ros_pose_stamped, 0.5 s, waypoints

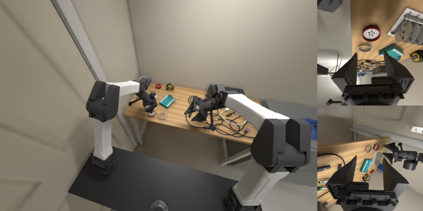R 409 -76 967, 5 72 -70, -3 70 72, 75. L 487 198 867, 19 -50 -85, 94 35 0, 75. Camera 28 19 1501, 61 15 -78, 24 -97 0
right_pose: {position: {x: 0.4092, y: -0.0760, z: 0.9669}, orientation: {x: -0.005, y: 0.921, z: 0.389, w: 0.030}}
right_gripper: {position: 0.0750}
left_pose: {position: {x: 0.4875, y: 0.1976, z: 0.8669}, orientation: {x: 0.547, y: 0.790, z: -0.159, w: 0.227}}
left_gripper: {position: 0.0748}

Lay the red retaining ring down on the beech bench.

right_pose: {position: {x: 0.4093, y: -0.0759, z: 0.9669}, orientation: {x: -0.005, y: 0.921, z: 0.388, w: 0.030}}
left_pose: {position: {x: 0.4822, y: 0.1944, z: 0.8779}, orientation: {x: 0.547, y: 0.791, z: -0.162, w: 0.222}}
